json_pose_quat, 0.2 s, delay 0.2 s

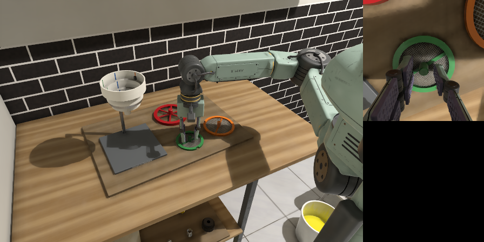R 622 221 821, 0 0 -100, -27 -96 0, 30. Base. Camera -29 436 1403, 76 -22 -61, -27 -96 0
{"arm": {"position": [0.622, 0.221, 0.821], "rotation": [0.002, 0.990, -0.138, -0.002], "gripper": 0.030}, "base": [0.000, 0.000, 0.000]}

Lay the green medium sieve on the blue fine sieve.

{"arm": {"position": [0.622, 0.221, 0.819], "rotation": [0.000, 0.990, -0.138, -0.001], "gripper": 0.000}}
